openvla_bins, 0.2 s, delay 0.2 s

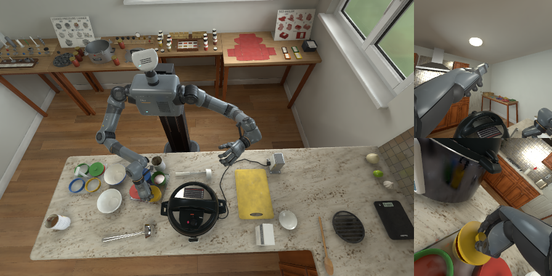R -350 342 1159, 3 42 91, 29 86 -41, 17, tips 17 29 123, 25 63 124, 6 61 125, -13 55 121. L 57 89 913, -86 45 22, 9 -30 95, 0, tips 67 -95 80, 27 -81 105, 6 -85 111, -16 -79 106. Base. Camera 1272, -1 -51 -86

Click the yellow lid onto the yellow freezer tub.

129 128 131 128 128 128 4 128 128 128 128 128 128 128 128 128 128 128 128 128 128 128 128 128 128 0 128 128 128 128 128 128 128 128 128 128 128 128 128 128 128
